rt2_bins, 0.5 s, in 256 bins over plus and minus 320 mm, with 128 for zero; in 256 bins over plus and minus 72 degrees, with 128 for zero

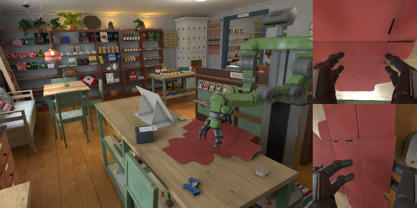R 475 -89 48, 41 1 -91, -91 -1 -41, 50, tips 18 -33 132, 18 33 132, -18 32 132, -18 -33 132. L 672 24 45, 20 0 -98, -2 100 0, 98, tips 18 57 147, 18 -58 148, -18 -62 146, -18 62 147. Base. Camera 1427 819 607, -44 -85 -29, -88 47 -5

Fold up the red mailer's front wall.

0 125 128 114 128 128 128 155 128 128 128 128 128 128 128 128 128 128 128 128 97 134 124 127 147 127 38 128 130 128 128 128 128 128 128 128 128 128 128 128 128 128
